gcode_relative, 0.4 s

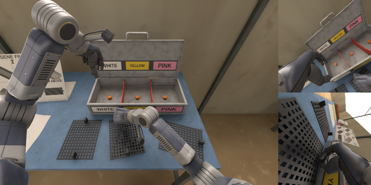R 496 91 29, 59 6 -81, -4 100 5, 5, tips 16 35 124, 29 54 124, 9 57 125, -10 42 56, -22 42 51. L 532 167 323, 0 0 -100, -100 0 0, 40, tips 15 -19 125, 24 -74 126, 6 -74 125, -10 -40 66, -21 -39 60. Base. Head 0 45. Camera 115 1 616, 70 0 -71, 0 -100 0

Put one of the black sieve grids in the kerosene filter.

T1 G91 G1 X-0.2 Y-1.2 Z21.1 A0.0 B0.0 C0.0 S0.0
T1 M100 (index) 0.0 0.7 1.0
T1 M100 (middle) -0.3 -1.3 -0.7
T1 M100 (ring) 0.1 1.7 -1.2
T2 G91 G1 X0.3 Y0.0 Z-0.2 A0.0 B0.0 C0.0 S40.2
